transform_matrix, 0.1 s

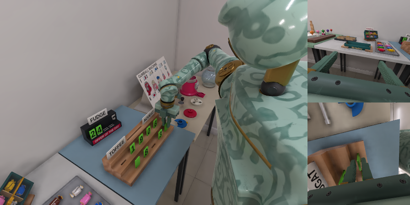R 338 -365 62, 0 0 -100, -93 38 0, 16. L 277 376 82, 97 -22 -7, -23 -97 -13, 110. Base. Camera 298 301 645, 13 -82 -56, -99 -16 0
right matrix: -0.379 -0.925 -0.004 0.338 -0.925 0.379 -0.001 -0.365 0.003 0.003 -1.000 0.062; gripper: 0.016
left matrix: 0.038 -0.225 0.974 0.277 -0.146 -0.965 -0.218 0.376 0.989 -0.134 -0.070 0.082; gripper: 0.110
base: 0.000 0.000 0.000

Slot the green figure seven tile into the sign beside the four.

right matrix: -0.378 -0.926 -0.002 0.338 -0.926 0.378 -0.002 -0.365 0.002 0.001 -1.000 0.062; gripper: 0.000
